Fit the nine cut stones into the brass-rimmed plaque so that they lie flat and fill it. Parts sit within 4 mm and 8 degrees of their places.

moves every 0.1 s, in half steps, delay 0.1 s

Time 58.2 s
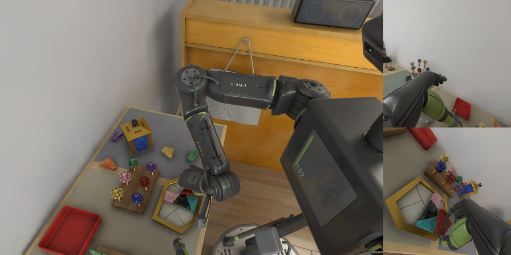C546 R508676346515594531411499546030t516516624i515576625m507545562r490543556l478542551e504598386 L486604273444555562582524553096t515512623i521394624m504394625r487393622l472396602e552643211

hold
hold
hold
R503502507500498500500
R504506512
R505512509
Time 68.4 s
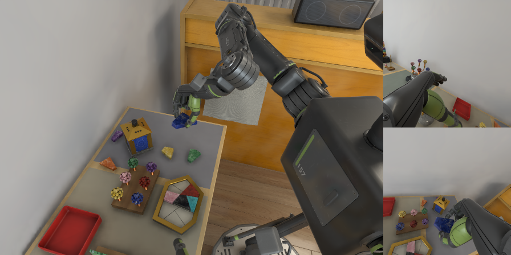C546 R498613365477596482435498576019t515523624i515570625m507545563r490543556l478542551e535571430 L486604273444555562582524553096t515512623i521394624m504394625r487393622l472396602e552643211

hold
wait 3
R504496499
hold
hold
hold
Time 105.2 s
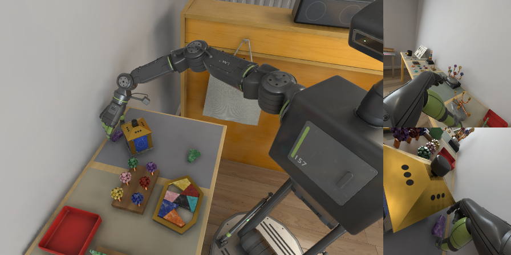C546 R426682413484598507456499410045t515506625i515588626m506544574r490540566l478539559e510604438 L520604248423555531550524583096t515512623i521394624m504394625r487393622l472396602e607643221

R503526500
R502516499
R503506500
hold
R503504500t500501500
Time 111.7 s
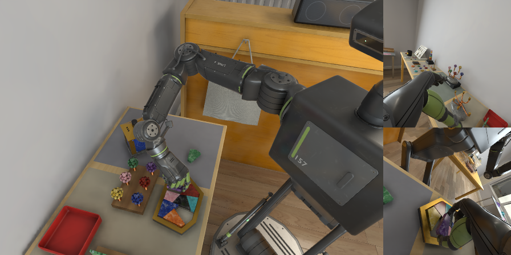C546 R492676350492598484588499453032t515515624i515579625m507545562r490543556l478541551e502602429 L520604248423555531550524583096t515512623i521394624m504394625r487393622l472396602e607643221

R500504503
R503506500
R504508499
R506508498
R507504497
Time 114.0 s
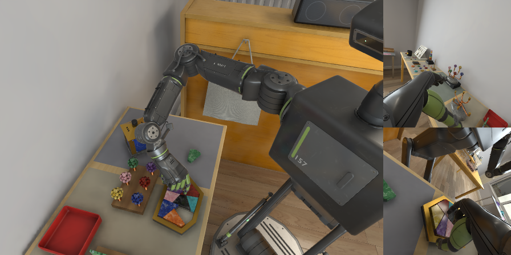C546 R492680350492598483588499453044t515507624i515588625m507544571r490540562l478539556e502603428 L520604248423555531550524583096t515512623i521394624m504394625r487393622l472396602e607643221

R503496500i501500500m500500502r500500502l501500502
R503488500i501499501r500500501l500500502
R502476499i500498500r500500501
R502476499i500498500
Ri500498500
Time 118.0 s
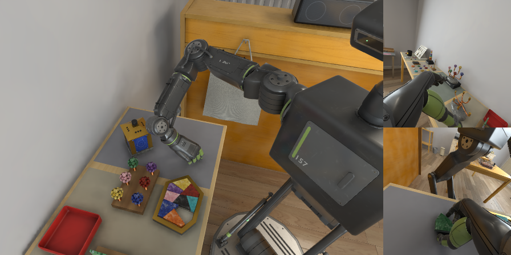C546 R508686389515595527589499454028t516516625i515576625m507544574r490540566l479539559e511604438 L520604248422555531550524583096t515512623i521394624m504394625r487393622l472396602e607643221

R501492502t499505500i500495500
Rt500504500i500495500
Rt500505500i500495500
R503496500i500498500
R503496500t501503499i501497499
Rt501507498i501492498m500500498r500500498l500501498
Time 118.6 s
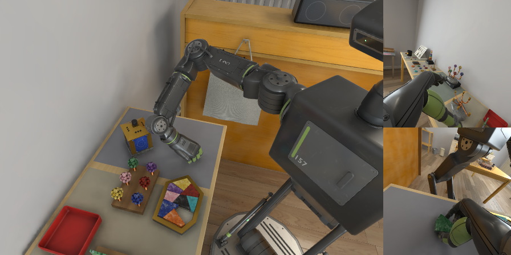C546 R508686390515595527589499454020t515522625i515571626m507544574r490540566l479539559e511603438 L520604248422555531550524583096t515512623i521394624m504394625r487393622l472396602e607643221

R502494499t501511497i501487497m500500497r500500497l501500497
R503486497t501512497m500500497l501500497
R503468495t501513497i502487497m500500497r500500497l501501497
R501448489500502500500m500500497r500500497l501501498
R497426471500514500500t501514497i502486497m500500497l500500498
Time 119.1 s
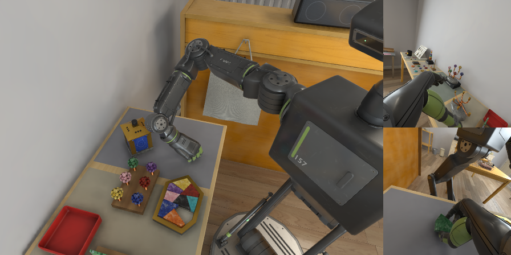C546 R508681389516595527589499454018t515523624i515570625m507544570r490540562l479540556e513602440 L520604248423555531550524583096t515512623i521394624m504394625r487393622l472396602e607643221

R496412454500526500500m500500497r500500497l500500498
R495416440500532500500m500500497l500500498
R494428435500534500500m500500497r500501497l500501498
R493442434500536500500
R493454434500538500500m500500497r500501498l500501498e488488489 Le500502500
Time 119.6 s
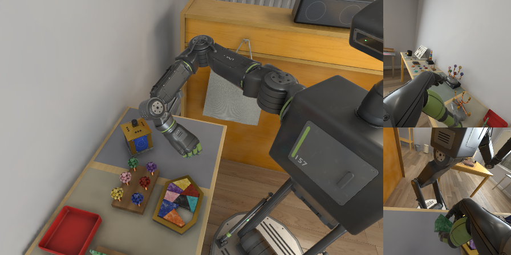C546 R506662377521595523576499435018t515523624i515569625m507544566r490540559l479540553e513600440 L520604248422555531550524583096t515512623i521394624m504394625r487393622l472396602e607643221

R494466435500538500500
R493474437498538501500
R494482438497536500500m500501499r499501499l500501499
R494486441498536501500
R496492444500538500500
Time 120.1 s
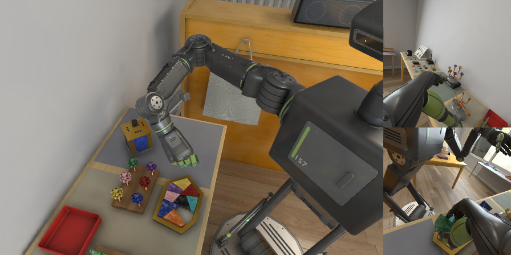C546 R504653358528595514548499412018t515523624i515569625m507544563r490541557l478541551e510598437 L520604248423555531550524583096t515512623i521394624m504394625r487393622l472396602e607643221

R496498444500538500500
R494504448498536501500
R495506450498536501500
R496512454498538501500
R499518457498538501500
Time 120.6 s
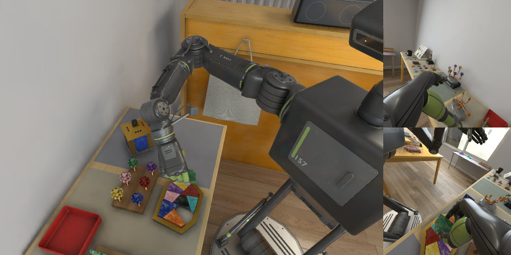C546 R502654343531595504515499401019t515523624i515569625m507545563r490542556l478542550e507598434 L520604248423555531550524583096t515512623i521394624m504394625r487393622l472396602e607643221

R498524463500538500500e492496491 Le500502500
R498530468500536500500
R499534473498536501500
R501538479498538501500
R500538484500538500500
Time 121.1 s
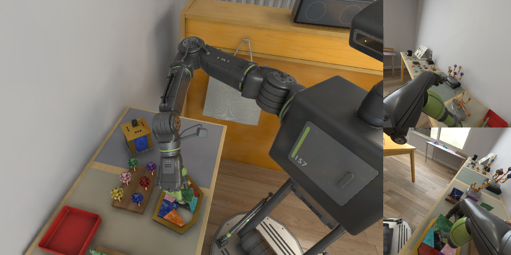C546 R501663332530595492476499403019t515523624i515569625m507545563r490542556l478542550e504599432 L520604248423555531550524583096t515512623i521394624m504394625r487393622l472396602e607643221

R501538489500538500500
R502540493500538500500
R502538496498536501500
R502530496498530501500
R500520497498522501500
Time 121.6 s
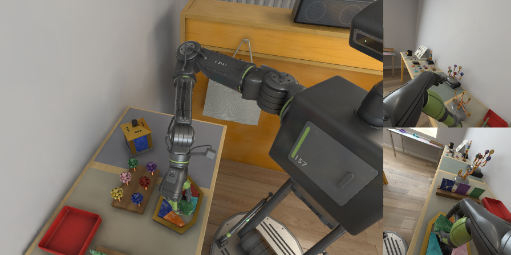C546 R501674329526595482445499417019t515523624i515569625m507545563r490542556l478542550e503604430 L520604248423555531550524583096t515512623i521394624m504394625r487393622l472396602e607643221

hold
R500500500501504502500
R503498500
hold
hold
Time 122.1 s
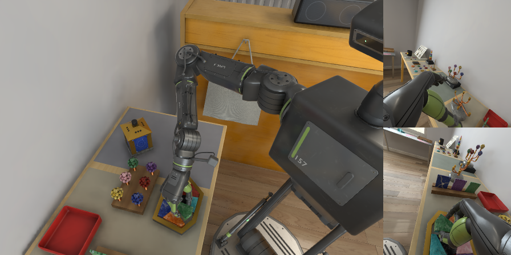C546 R500676329523595480439499421019t515523624i515569625m507545563r490542556l478542550e503605430 L520604248422555531550524583096t515512623i521394624m504394625r487393622l472396602e607643221

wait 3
R501498502
hold
hold
R503498500
hold
hold
R507500497
R512502493503502500500t500513497r500501499
R509502495503504500500
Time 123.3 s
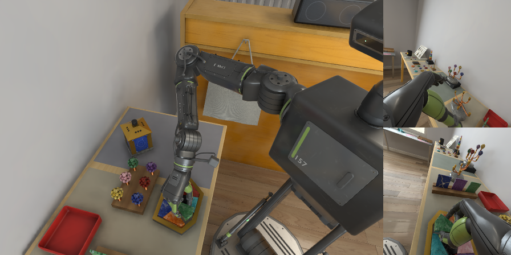C546 R501677328523595480438499421019t515523624i515569625m507545563r490542556l478542550e503605430 L520604248422555531550524583096t515512623i521394624m504394625r487393622l472396602e607643221

R504502499
R503504500
R501506502
R497506503498498501500
R495504504
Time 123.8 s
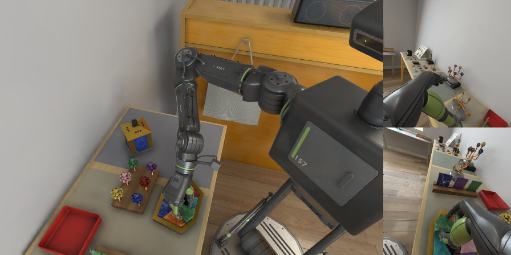C546 R501679328523595481438499422019t514523624i515569625m507545563r490543556l478542550e502606429 L520604248422555531550524583096t515512623i521394624m504394625r487393622l472396602e607643221

R498504504500498500500
R500504503
hold
hold
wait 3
R503500500t501507499i501493499
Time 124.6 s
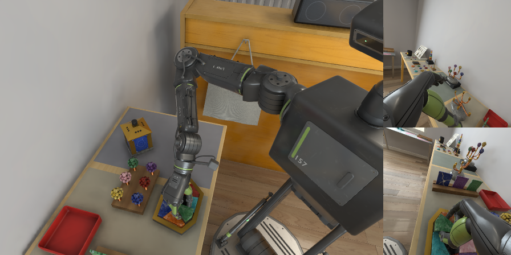C546 R501680329523595481438499421019t514523624i515569625m507545563r490543556l478542550e502606429 L520604248422555531550524583096t515512623i521394624m504394625r487393622l472396602e607643221

Rt499500500i500499500
Rt500498500i500502500
Rt500495500i500504500
Rt500495500
hold
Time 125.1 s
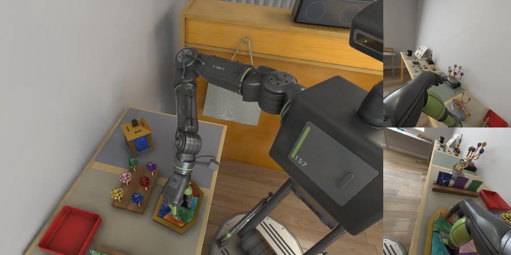C546 R501680328523595481438499421022t514522624i515573625m507545563r490543556l478542550e502606429 L520604248423555531550524583096t515512623i521394624m504394625r487393622l472396602e607643221

Rt500496500
Rt500496501
Ri500501500m500500501r500500501
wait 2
Rt499496500
R503498500
hold
R503490500
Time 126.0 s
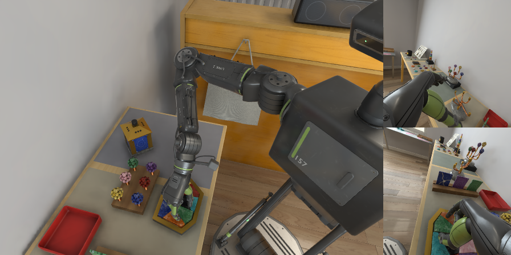C546 R501680328523595481438499421026t514518624i515575625m507545563r490543556l478542550e502606429 L520604248422555531550524583096t515512623i521394624m504394625r487393622l472396602e607643221

R503478500t500497500
R500476500t501500500m500499503r500498502l500499503
R502486499t501502500i500501500m500500506r500498504
Rm500500506r500497504l501498506
Rm500500506r500499506l501499503
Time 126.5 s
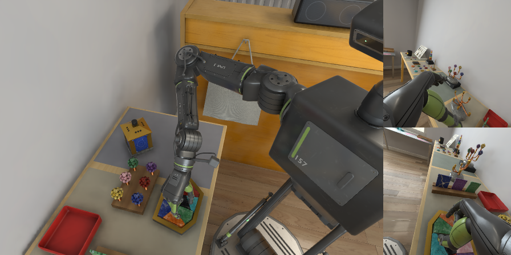C546 R501676328523595481438499421028t514516624i515576625m507544568r490541559l478541553e503605429 L520604248422555531550524583096t515512623i521394624m504394625r487393622l472396602e607643221

Rm500499505l500500502
Rl501499503
R501496502500500503500t500494500i500506500r500500502
R497488503499498508500t500483500i500517500r500500502l501499503
R490480503500496516500m499500501
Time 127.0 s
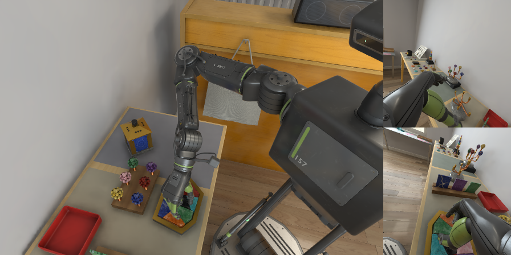C546 R501676328523596481438499421029t514516624i515577625m507544573r490540565l479539558e503605430 L520604248423555531550524583096t515512623i521394624m504394625r487393622l472396602e607643221

R483474504502496524500t501489500l500500501
R477472506502494532500
R474472506502492534500
R471474505502492534500
R469478507504492533500
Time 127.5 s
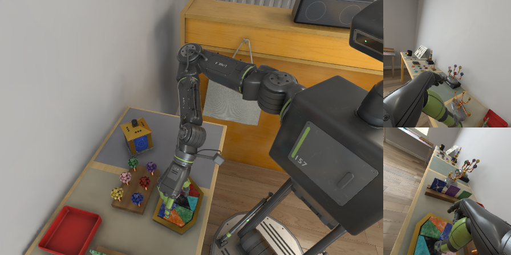C546 R494670330500598482445485418053t515500624i515593625m506543574r490540566l479539559e505604432 L520604248422555531550524583096t515512623i521394624m504394625r487393622l472396602e607643221

R471480508504492530500
R477484506503494526500e503494503
R483488504502496519500e500494500
R493492501500498510500
hold
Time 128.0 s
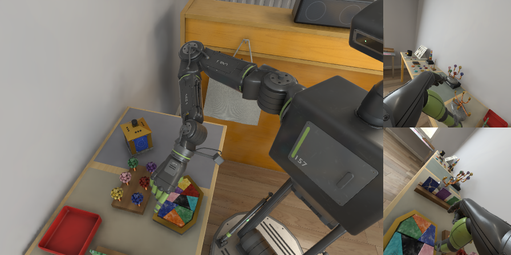C546 R486665331476596484455475414053t515500624i515593625m506544574r490540566l479539559e506603433 L520604248422555531550524583096t515512623i521394624m504394625r487393622l472396602e607643221

R503498500
hold
R502496499t499494500i500506500
R501480494t500488498i501513498
R497460487
R498440478t500493499
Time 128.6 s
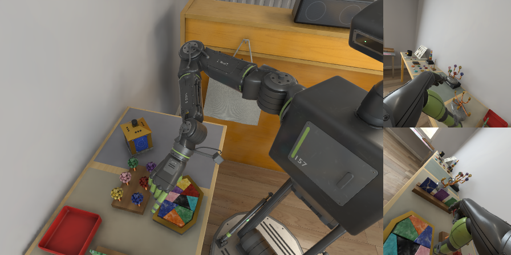C546 R485662330475595484456474414065t515492624i515602625m506543574r490540566l479539559e506603433 L520604248423555531550524583096t515512623i521394624m504394625r487393622l472396602e607643221

R497426474
R496420473
R494418474
R494418474e483468475
R497422474e483466475
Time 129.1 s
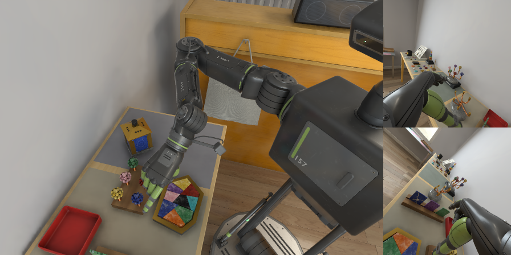C546 R483642323475595484456474414072t515488623i516606624m506544574r490540566l479539559e503597429 L520604248423555531550524583096t515512623i521394624m504394625r487393622l472396602e607643221

R498438478e486472480
R499456486
R499474493
hold
hold
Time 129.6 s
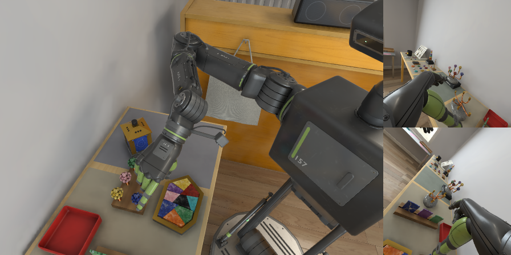C546 R482630319475595484456474414072t515488623i516606624m506544574r490540566l479539559e499591425 L520604248422555531550524583096t515512623i521394624m504394625r487393622l472396602e607643221

hold
hold
hold
hold
hold
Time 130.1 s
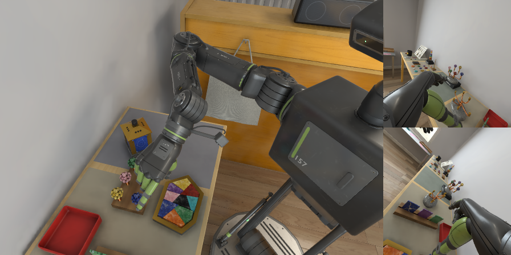C546 R482630319475595484456474414072t515488623i516606624m506544574r490540566l479539559e499591425 L520604248422555531550524583096t515512623i521394624m504394625r487393622l472396602e607643221

hold
hold
hold
hold
hold
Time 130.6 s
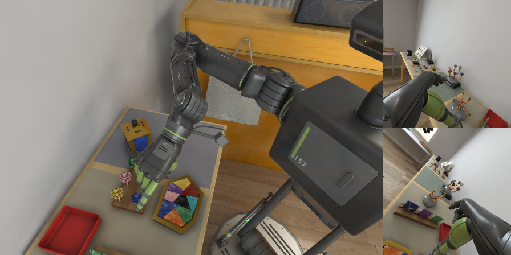C546 R482630319475595484456474414072t515488623i516606624m506544574r490540566l479539559e499591425 L520604248422555531550524583096t515512623i521394624m504394625r487393622l472396602e607643221

done
